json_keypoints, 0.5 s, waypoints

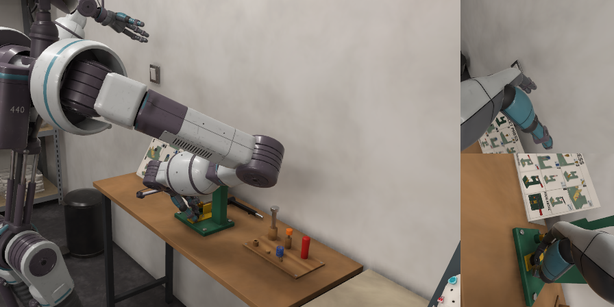R 497 -181 44, 27 -46 -85, 91 40 7, 11, tips 19 36 152, 25 81 155, 9 55 79. L 757 336 644, 48 -84 -27, -71 -55 44, 119, tips 21 14 152, 30 -130 154, 6 -130 154. Base. Camera -735 -1159 837, 78 53 -33, 57 -82 5
{"right": {"points": [465.2, -125.5, 145.5, 482.7, -187.1, 42.8, 511.3, -174.6, 45.0], "thumb": [19.1, 36.3, 152.4], "index": [25.0, 80.5, 154.8], "middle": [8.8, 55.4, 79.2]}, "left": {"points": [699.5, 436.6, 676.7, 707.1, 298.1, 674.7, 806.0, 374.2, 613.4], "thumb": [21.4, 13.5, 151.9], "index": [29.9, -129.6, 153.6], "middle": [5.8, -130.1, 154.5]}, "base": [0.0, 0.0, 0.000]}

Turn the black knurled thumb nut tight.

{"right": {"points": [459.4, -125.2, 144.9, 478.9, -186.9, 42.3, 510.0, -171.2, 44.7], "thumb": [19.1, 32.8, 152.4], "index": [24.5, 83.0, 154.5], "middle": [8.8, 55.5, 79.1]}, "left": {"points": [698.4, 436.7, 677.3, 705.9, 298.3, 675.5, 805.2, 374.2, 614.7], "thumb": [21.3, 13.5, 151.9]}, "base": [-0.1, 0.3, 0.000]}
